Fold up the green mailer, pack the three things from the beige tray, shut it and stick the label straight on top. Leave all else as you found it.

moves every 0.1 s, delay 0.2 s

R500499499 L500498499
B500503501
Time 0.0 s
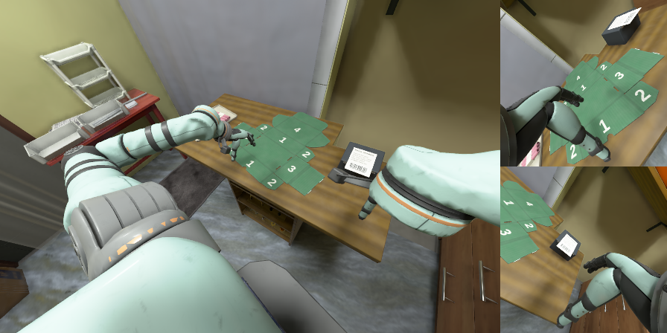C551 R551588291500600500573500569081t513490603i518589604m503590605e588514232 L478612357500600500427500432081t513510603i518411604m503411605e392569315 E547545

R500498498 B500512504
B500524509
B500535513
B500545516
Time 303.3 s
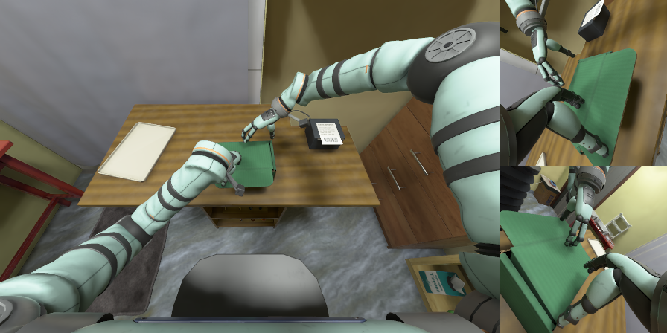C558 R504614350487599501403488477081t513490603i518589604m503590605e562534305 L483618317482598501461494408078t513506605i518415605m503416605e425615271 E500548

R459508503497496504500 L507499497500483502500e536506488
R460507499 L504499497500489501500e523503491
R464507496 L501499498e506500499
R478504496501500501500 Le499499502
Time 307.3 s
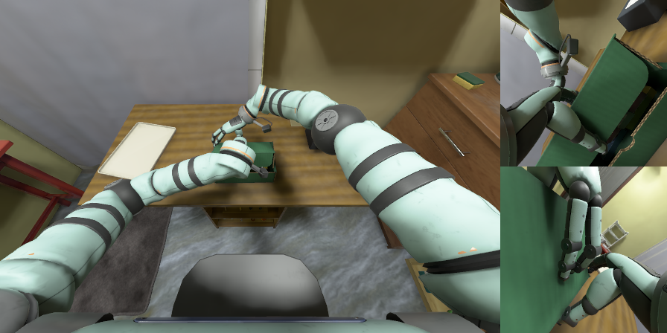C558 R478624352478597493406477473081t516490603i519590604m504589605e538560304 L488618333484597518488516402078t513504605i517412605m503415605e422599288 E500548

Rt503505501i499482504 L501504489492500501500t500497501m501503501
Rt502504501 L501506491491501501500t500495501i500511503m501507501
Rt502504501m500500501 L502506493491501502500t500503500i500508503m501506501
L502506495492500501500i500507503m501507501
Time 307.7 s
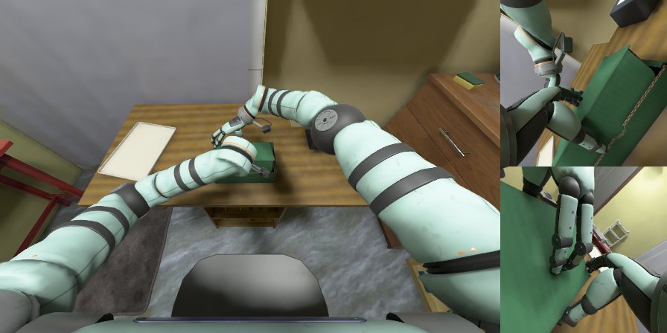C558 R477625352479598494406478473081t515491603i520589605m504590605e538559304 L488619329482598508489506401081t513503605i518409603m503410604e425602286 E500548

Rt502503501i498485504 L501506496495500500500i500508502m501507501
Rm500499500 L500505497497500501500i501509502m501508501
Rt501503500m500498500 Li501508502m501508501
Ri499490502 Li501508502
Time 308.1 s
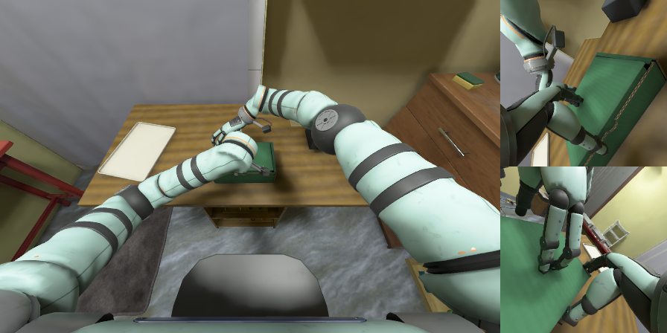C558 R478625352479598494406478473081t515492603i519586605m503591605e538560304 L488621328481598499488497401081t513505605i517412605m503412605e426603286 E500548

Ri499491502 L501502499
Ri499492502 Li500509502
Ri499493502
Ri499494501 Li501509502
Ri499495501
Ri499495501 Li501509502m500501500
Ri499496501 Li501510502
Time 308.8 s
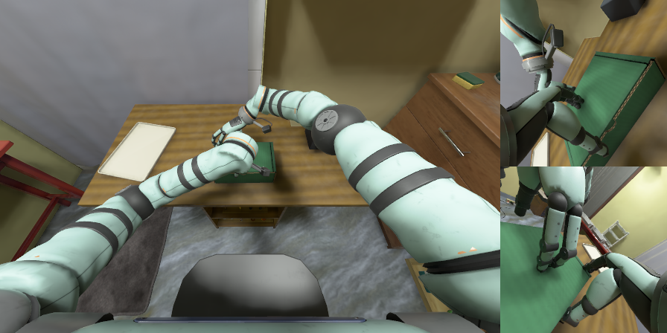C558 R478625352479597494406478473081t513494603i518585606m503591605e538560304 L488621328481598499488496401077t513506604i517414605m504418605e426603286 E500548

Ri499497501m500498501 Lm500500501
Ri499498501
Ri499498501 Li501510502m500499500
Ri499498500m501497500
Ri499499500m501496500 Lm500498500
Li502510502m500498500
hold
Ri499499500
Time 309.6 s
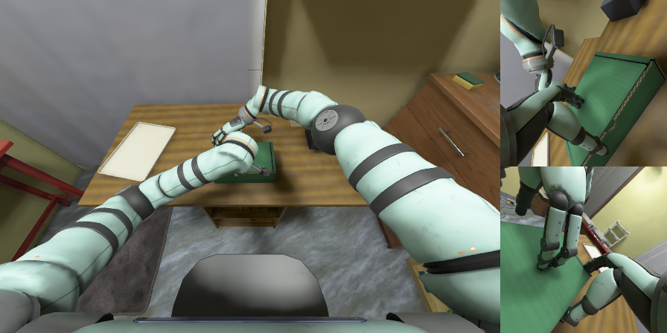C558 R478625352479598494406478472081t513494603i518587605m503591605e538560304 L488621328481598499488496401078t513506604i517415605m503416606e426603286 E500548

Rm501496501
Ri499500500m501495501
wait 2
Ri499500500
Rm500495502
hold
Ri499500499m500494501
Rm500494501
Rm500494501
Ri499497501m500494501
Ri499494502
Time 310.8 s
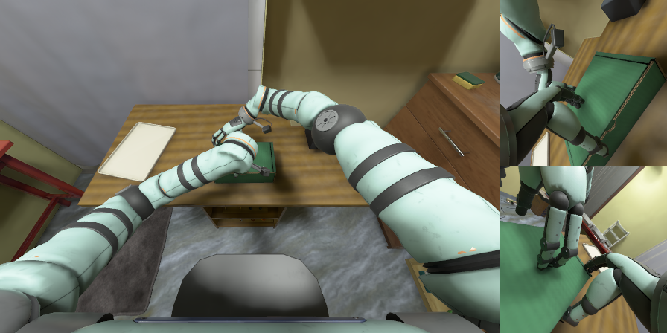C558 R478625352479598494406478472081t514494603i518588604m503590605e538560304 L488621328481598499489496401078t513506604i518415605m503416606e426603286 E500548

Ri499493502
Ri499493502m501494501
Ri499492502
Ri499492502
Ri499492502
Ri499491502
Ri499490502
Ri499490502m500495501
Ri499489502 Li502510503
hold
Rt503501500m500496501
hold
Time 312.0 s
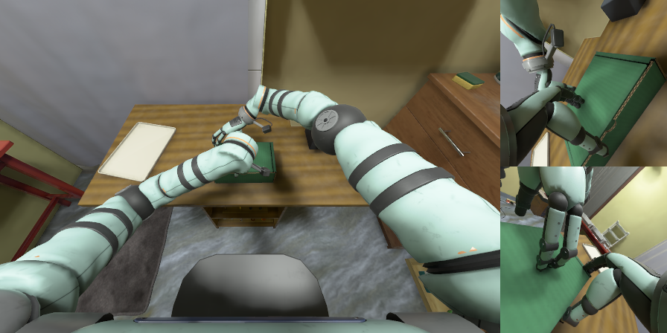C558 R478625352478597494407478472080t513494603i517585605m503589605e538560304 L488621328481598499489496401078t513506604i518415606m503416606e427603286 E500548

hold
Li502509501
Rm500497501 Li502508501
Li501507500
Li501506500
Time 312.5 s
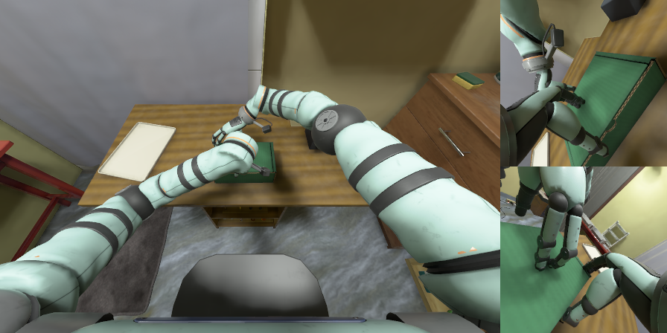C558 R478625352478597494407477472080t514494603i517585605m503589606e538560304 L488621328481598499489496401077t513506604i518417606m503416606e427603286 E500548

Li501506499
hold
Rm501497500
hold
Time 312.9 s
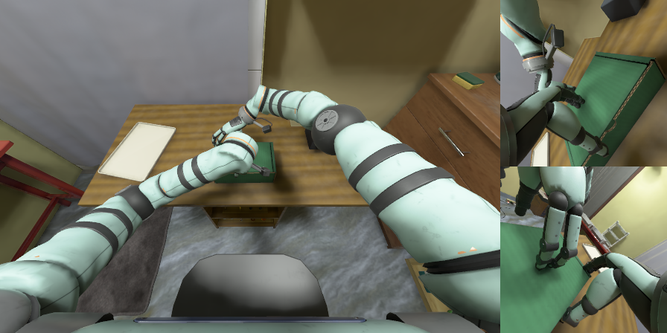C558 R478625352478597494407477472080t514494603i517585605m503589606e538560304 L488621328481598499489496401078t513506604i518416605m503416606e427603286 E500548

Li501507502
hold
Ri500489502 Li501507503
hold
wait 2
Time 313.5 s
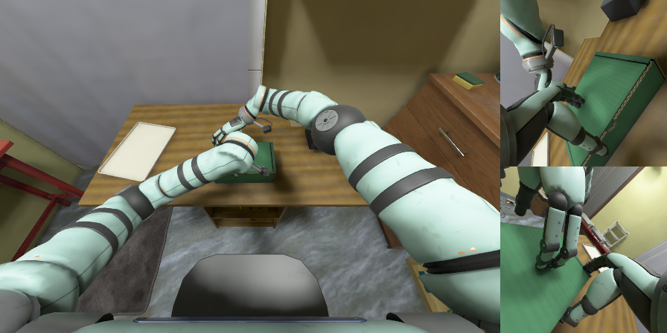C558 R478625352478597494407477472080t514494603i517585605m504589605e538560304 L488621328481598499488496401078t513506604i518416605m503415606e427603286 E500548

Li501506501
Rm500498501
hold
Rm500498500
Li501505501
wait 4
Rm500499501
hold
Li501505501
hold
Li501504501
hold
Rm499498500
hold
hold
Rm500499500
hold
hold
hold
Li501504501
hold
hold
Rm501499500
hold
R502500499 L500500500i501503501e498497503
R502493502 L500494500
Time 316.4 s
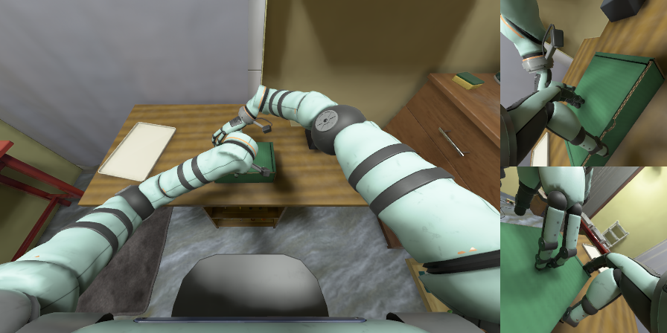C558 R478625353478597494406477473081t514494603i518585605m503590605e538560305 L488621328481598499488496401078t513506604i518416605m503415606e426603286 E500548

R503484504 L498488499
R506475502t500499501 L495484498i500499500
R513475499501503500500t497510502i500499500m500495500e524475507 L492485498500503499500t500495500i499501499m500504500
R523483495503509504500t497516502i500498499m499490500e548469507 L489490499499510498500t500489500i499507499m500509500
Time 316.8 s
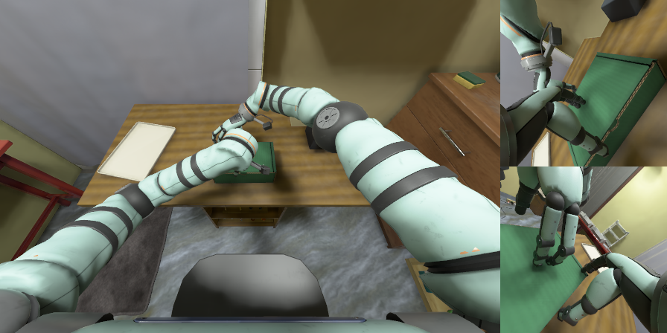C558 R478621353479598494406479473075t516495603i517575607m504589605e538557304 L488618327481598497488495401077t513506604i519418606m503415606e427602286 E500548

R531489492505513506500t498515501i500497498m499488500 L487495500499515498500t500488500i499509499m500511500
R535491491505515507500t499511500i500497498m500488500 L486497501499517498500t500489500i500510500m500511500
R535493491505515507500t500509499i500494499m500488500 L485497502499518498500t500489500i500511500m500512500
R534494491505516507500t500510500i500489500m500488500 L485496502499518497500t500495500i500503500m500501500
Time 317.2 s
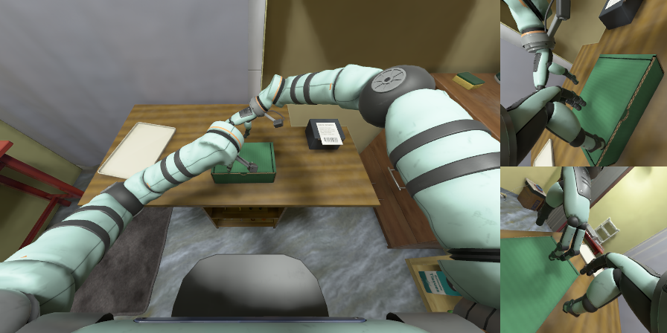C558 R487614353475597501405475483056t513507605i517572606m503580605e558543306 L483615328483598499475495403060t513497605i518425606m504424606e419600287 E500548

R534494491505516507500t500504500i500489500m500488500 L485497502499518497500t500501500i500500499m500501500
R534495491505515507500t500502500i500495500m500493500 L485497502499519498500t500498500i500504500m500504500
R533496491505515508500t500503500i500497500m500495500 L485496502499518498500t500493499i500506499m500504499e482499490
R533498492505515508500t500504499i500497499m500499499 L485496503499518497500t500500499i500501500m500501500
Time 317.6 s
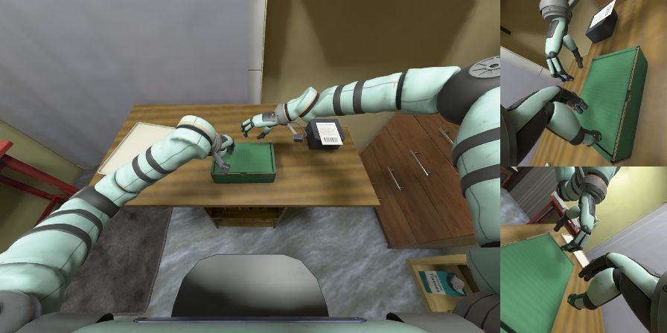C558 R502611350467593517406465505033t513517605i517561605m503565605e584540300 L476614329487599502449495414045t513489605i518432605m504430606e406597283 E500548

R534498492505515507500t500499500i500499500m500499500 L485497503498518497500t500499500i500501500m500501500
R533498492505516507500t500503499i500497500m500499500 L485497503498518498500t501489498i500508499m500505499
R533499492505516508500t501512497i500493498m500496499 L486498503499518498500t500499500i500500501m500501499
R534500492505516508500t500499500i501500500m500501500 L486497504499518497500t500501500i500499500m500501500
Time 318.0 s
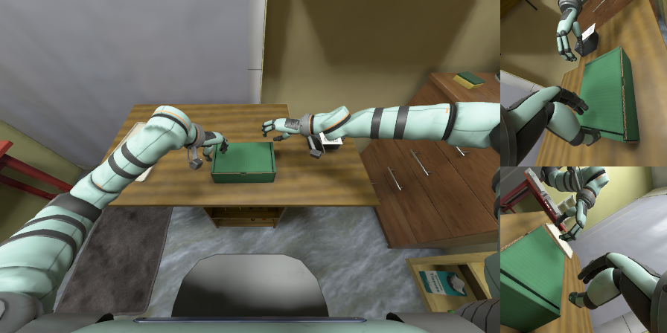C558 R517610347463587533414454523027t513520604i517558605m503560605e605549288 L470612331492600503427496432039t513487604i518435605m504434605e398596279 E500548

R535501492505516508500t500497501i500503501m500500501 L486497504499518497500
R537502492506515508500m500500501 L486497504499518498500i500499500e498498500
R540502491506516507500 L486497504499518498500
R542502491506516508500i500501500 L487497504499519497500
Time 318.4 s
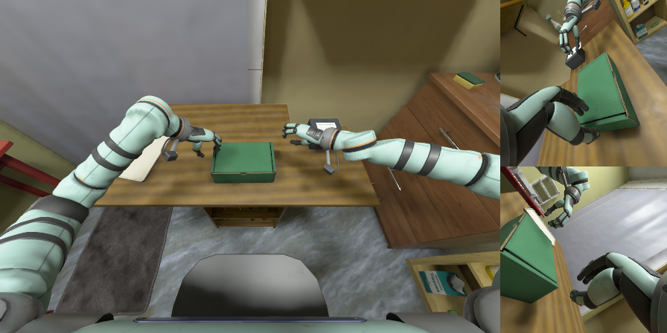C558 R533609344464580548428443539023t513522604i518557605m503560605e619566269 L464612333497600503411498455035t513484604i518437605m504436605e393593277 E500548

R542503491506516508500 L487497505499519497500
R542505491506517508500 L487497505499518498500
R540505491506517508500 L489498504499515498500
R537505492506517508500 L494498502500508499500
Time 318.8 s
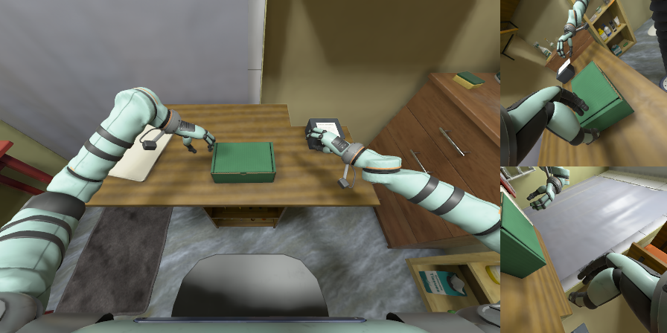C558 R551610341469571563445432549026t513520604i517558606m503559605e623583245 L458611336502600501402502483035t513485604i518436605m504437605e393591278 E500548

R532506493506517508500
R526507494506517507500
R520508496505517507500
R511509499505517508500 L500499499500500500500
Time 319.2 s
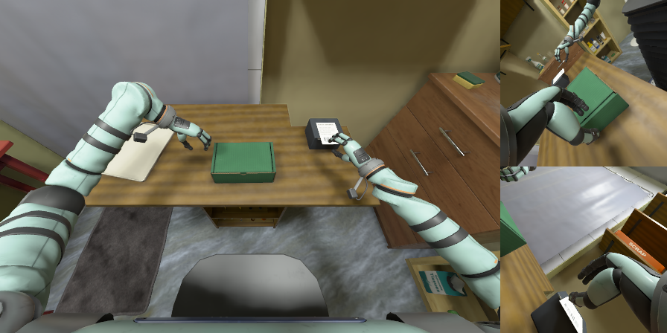C558 R568612337479562575466423554026t513520604i517559605m503559605e616599225 L455610337504600500400504497035t513485604i518436605m504437605e393590280 E500548

R504513504506517508500
R500523511506516508500 L499499499
R497526514505514506500
R496515509503508503500
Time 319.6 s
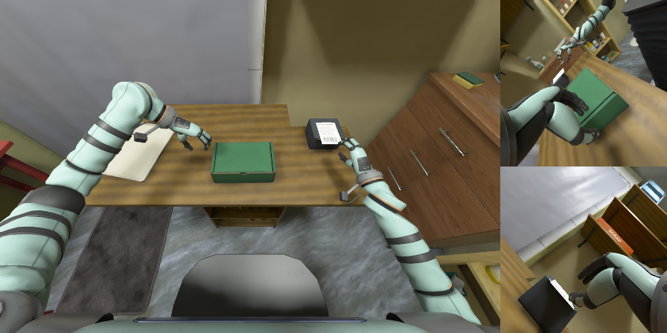C558 R575616338493554584489416553026t513520604i517559605m503559605e595617217 L455610337504600500400504497035t513485604i518436605m504437605e393590281 E500548

R498504502
hold
hold
hold
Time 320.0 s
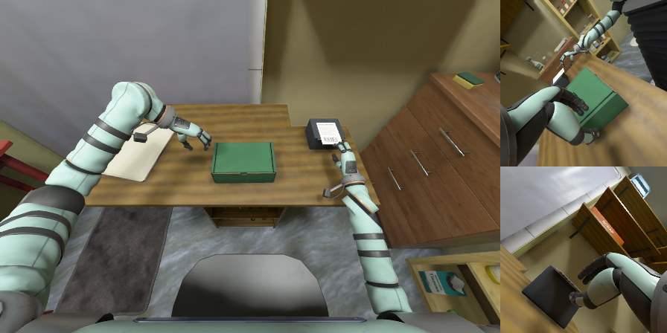C558 R575624342501550587500413550026t513520604i517559605m503559605e576626219 L455611337504600500400504497035t513485604i518436605m504437605e394590280 E500548

hold
R499499501 L500500500
L500500500
hold
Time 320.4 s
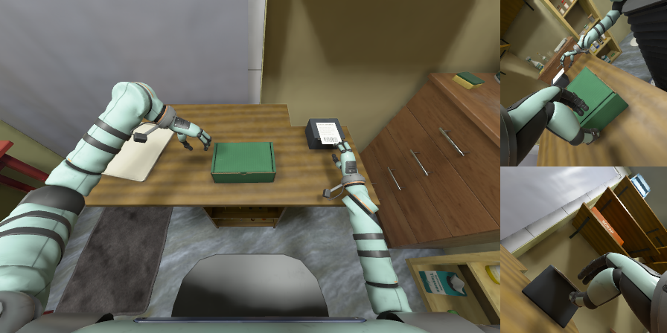C558 R575624342501550587500413550026t513520604i517559605m503559605e576626219 L455611337504600500400504497035t513485604i518436605m504437605e394590280 E500548

hold
R500497512
R500497524t500503500i500497500m500497500
R500498522t500505500i500494500m500495500
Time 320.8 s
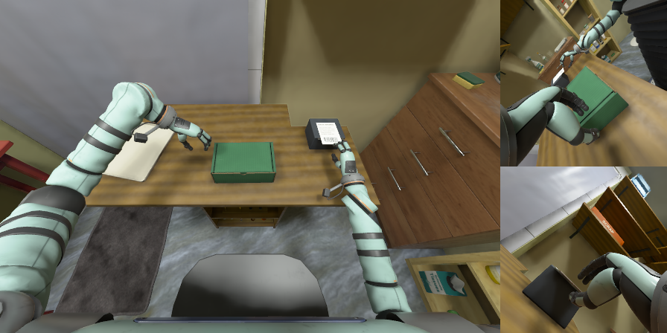C558 R575624343501550587500413550026t513520604i517559605m503559605e576626220 L455611337504600500400504497035t513485604i518436605m504437605e394590280 E500548

R500498514m500495500
R500498506t500504500i500494500m500495500
R500498500t500504500i500494500m500495500
Rt500504500i500494500m500495500
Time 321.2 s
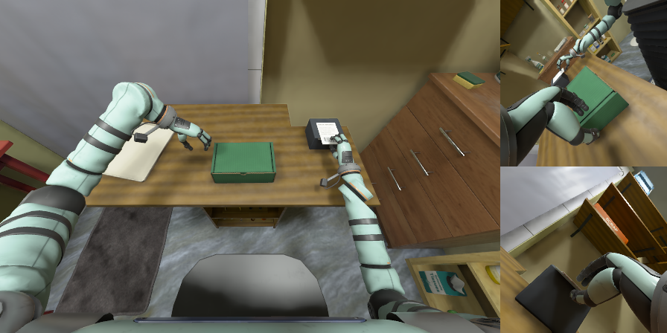C558 R575623351501550587500413550016t513525604i517553606m503554605e576626228 L455611337504600500400504497035t513485604i518436605m504437605e394590280 E500548

Rt499504500i500494500m500494500
Rt499504500i500494500m500494500
Rt500504500i500494500m500494500
Rt500505500
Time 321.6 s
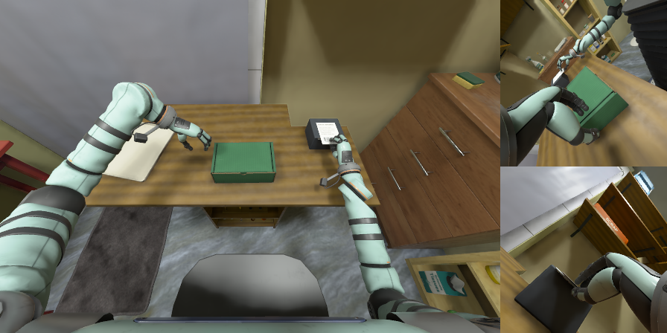C558 R575623352501550587500413550005t513529604i517546606m503547606e576626229 L455611337504600500400504497035t513485604i518436605m504437605e394590280 E500548

Rt501505498i500495498m500498498
Rt502515494i499489496m500495497
Rt503523489i498483492m501492495
Rt503524488i498481491m501490495
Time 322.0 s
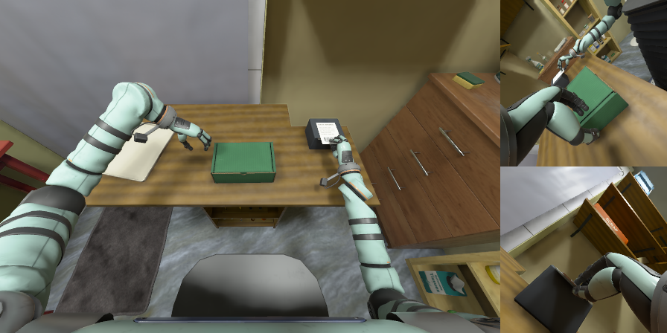C558 R575623352501550587500413550000t513531605i518543606m503544606e576626229 L455611337504600500400504497035t513485604i518436605m504437605e394590280 E500548

hold
R500499498
R500494494
R501488489498498500500t503522489
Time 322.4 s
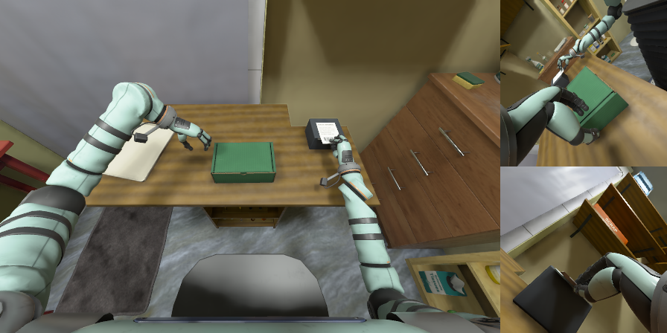C558 R575623352501549587500413549000t513534603i518543606m504544605e576626229 L455611337504600500400504497035t513485604i518436605m504437605e394590280 E500548

R502482483497491500500
R503479480495485499500
R503479481494483498500t503519490i498481490
R500478481494482498500
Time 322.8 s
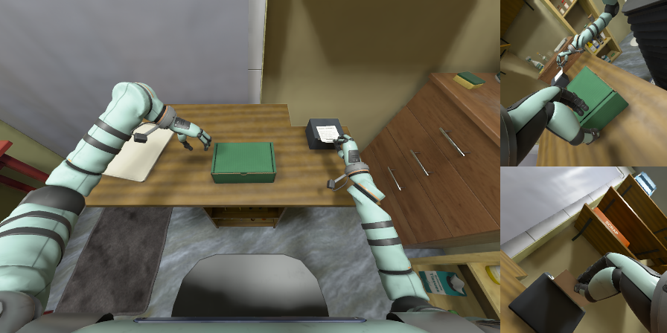C558 R575617347494552585495415552000t513536603i517542606m504543605e586623226 L455611337504600500400504497035t513485604i518436605m504437605e394590280 E500548

R491476481494482498500
R481474482494482498500
R475477486496482499500i498483491m500491494
R473481490498482500500
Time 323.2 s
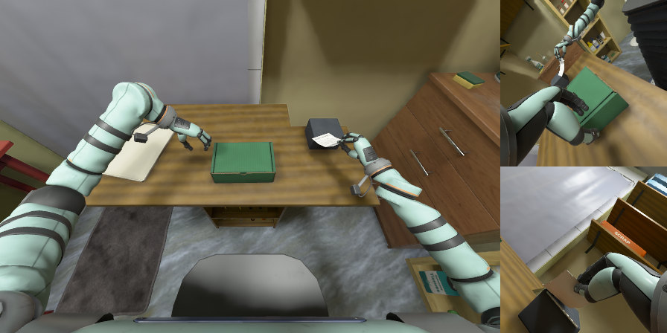C558 R572608338474560575478420556000t513535603i518541605m504543605e613603224 L455611337504600500400504497035t513485604i518436605m504437605e393590280 E500548

R473484495500481501500
R472487499502481503500
R470489501503481503500
R469490501503481503500e498492531
